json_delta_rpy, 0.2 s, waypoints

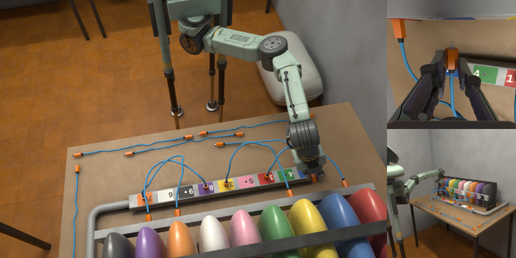R 865 276 160, 10 33 -94, 1 -94 -33, 17. Base. Camera 1200 -120 1078, -53 4 -85, 16 99 -5

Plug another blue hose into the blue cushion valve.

{"arm": {"position": {"x": 13.5, "y": 1.2, "z": -7.6}, "rotation": {"roll": 0.0, "pitch": -0.6, "yaw": 0.2}, "grip": 0.00}}
